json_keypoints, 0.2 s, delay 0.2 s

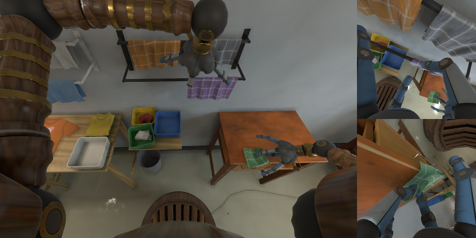R 431 -515 25, 20 63 -75, -1 76 64, 0, tips 0 -10 182, 116 0 177, 0 8 183, -116 0 177. L 612 -71 488, 50 1 -86, 82 -33 47, 44, tips 0 32 179, 144 0 159, 0 -32 179, -146 0 157. Base. Head 0 54. Camera 108 -4 859, 58 0 -82, 0 -100 0
{"right": {"points": [406.7, -590.8, 114.4, 430.9, -522.5, 18.2, 430.6, -507.2, 31.1], "thumb": [0.0, -10.5, 181.7], "index": [115.9, 0.0, 176.9], "middle": [0.3, 8.1, 183.0], "ring": [-115.7, 0.0, 176.9]}, "left": {"points": [551.6, -71.6, 591.3, 638.1, -81.5, 502.8, 585.9, -60.5, 472.5], "thumb": [0.0, 31.6, 178.9], "index": [144.0, 0.0, 159.4], "middle": [-0.2, -31.9, 179.2], "ring": [-146.1, 0.0, 157.5]}, "base": [0.0, 0.0, 0.000], "head": [-0.002, 0.951]}

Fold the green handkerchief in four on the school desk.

{"right": {"points": [406.6, -590.8, 115.2, 431.0, -537.1, 6.7, 430.3, -492.7, 44.0], "thumb": [0.0, -31.2, 179.6], "index": [141.1, 0.0, 161.9], "middle": [0.3, 31.0, 180.7], "ring": [-141.1, 0.0, 161.3]}, "left": {"points": [551.6, -72.1, 591.3, 638.2, -81.9, 502.7, 585.8, -61.0, 472.4], "thumb": [0.0, 31.8, 179.3], "index": [146.5, 0.0, 157.0], "middle": [-0.2, -32.0, 179.2], "ring": [-146.4, 0.0, 157.6]}}
